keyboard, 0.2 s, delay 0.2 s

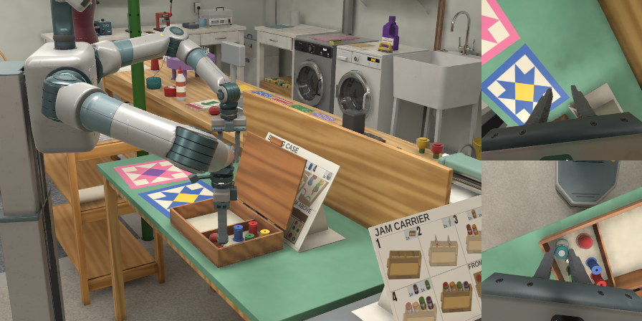R -58 834 1649, 0 100 0, 0 0 100, 34. L -47 771 2168, 0 100 0, 100 0 7, 48. Base. Camera 913, 0 34 94, 100 0 0

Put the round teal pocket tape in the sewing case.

R> f17 x5
